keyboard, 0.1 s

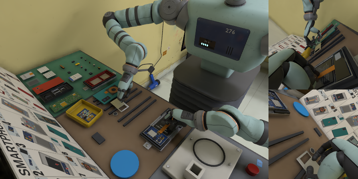R -37 508 537, -5 100 -7, -52 -9 -85, 7, tips 14 26 91, 15 53 91, 5 37 62. L 134 512 414, -36 91 21, 83 42 -36, 0, tips 18 -37 67, 14 -44 106, 5 -37 62. Base. Camera 537, 0 64 77, 100 -1 0

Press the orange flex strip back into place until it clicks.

-
